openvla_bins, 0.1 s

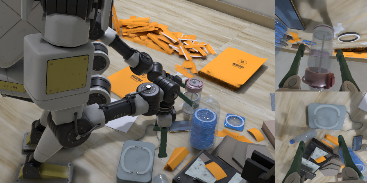R 85 189 1351, -4 79 61, -9 -61 79, 124. L 271 30 1757, 77 48 43, -6 -61 79, 121. Camera 1177, 3 -79 -61

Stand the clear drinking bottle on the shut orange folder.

128 128 128 128 128 128 255 128 128 128 128 128 128 166
